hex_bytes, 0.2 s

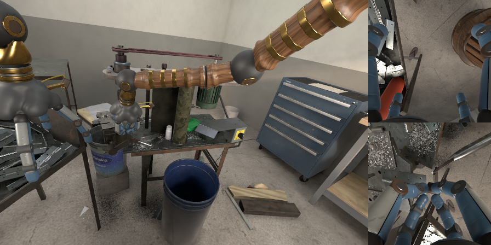R -223 459 680, -16 95 28, -30 23 -93, 16, tips 0 -17 179, 18 0 179, 0 18 179, -18 0 179. L -342 322 356, 0 100 0, 88 0 47, 195, tips 0 110 179, 110 0 179, 0 -110 179, -110 0 179. Camera 643, 7 49 87, 99 -14 0

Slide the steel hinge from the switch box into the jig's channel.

8027FF80680C7F87FFEFB8008287FA7D98007FE8007DB80081C7FD7FB800801800800800800000800800800800800800800800800800800800
